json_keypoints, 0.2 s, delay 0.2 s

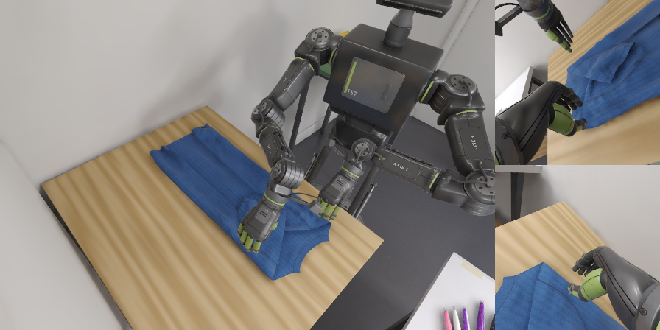R 646 -28 100, -1 -1 -100, 100 -6 -1, 26, tips 15 26 125, 21 67 126, 4 67 126, -12 68 121, -28 70 109. L 408 57 78, 3 0 -100, -99 14 -3, 26, tips 14 -26 125, 21 -67 125, 4 -68 125, -12 -68 121, -27 -70 109. Base. Camera 1034 146 875, -58 -36 -74, -58 81 6
{"right": {"points": [647.9, -26.5, 220.4, 623.3, -26.3, 100.7, 669.3, -29.0, 100.1], "thumb": [15.2, 26.1, 124.5], "index": [21.1, 67.1, 125.6], "middle": [4.1, 67.4, 125.5], "ring": [-12.2, 68.3, 121.4], "little": [-27.8, 70.3, 109.3]}, "left": {"points": [403.8, 57.2, 198.0, 384.9, 60.4, 77.4, 430.2, 53.9, 78.8], "thumb": [14.5, -26.3, 124.7], "index": [21.2, -66.7, 125.4], "middle": [4.1, -67.6, 125.2], "ring": [-12.1, -68.2, 121.2], "little": [-27.5, -69.8, 109.1]}, "base": [0.0, 0.0, 0.000]}

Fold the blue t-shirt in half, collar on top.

{"right": {"points": [658.1, 8.1, 193.2, 632.5, 8.8, 73.7, 678.6, 5.0, 72.7], "thumb": [15.4, 26.4, 123.7], "index": [21.1, 67.6, 124.9], "middle": [4.1, 68.1, 125.0], "ring": [-12.2, 68.2, 121.4], "little": [-27.7, 70.1, 109.3]}, "left": {"points": [402.8, 66.4, 178.9, 385.4, 69.7, 58.0, 430.4, 61.9, 60.0], "thumb": [14.3, -26.1, 124.6], "index": [21.1, -66.9, 125.4], "middle": [4.1, -67.5, 125.2], "ring": [-12.1, -68.8, 121.3], "little": [-27.4, -69.6, 109.1]}}
